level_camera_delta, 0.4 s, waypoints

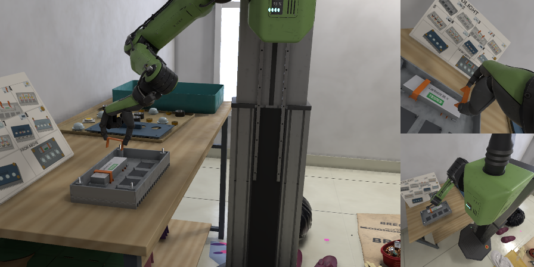R -234 352 1128, -16 98 8, -97 -17 19, 28, tips 15 17 124, 14 74 125, 6 45 63, -10 43 56. Base. Camera 461, 0 28 96, 100 -2 0

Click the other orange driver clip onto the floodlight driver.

R502523498499501495484t501515498i502486498m500500500r500500500 B500500500
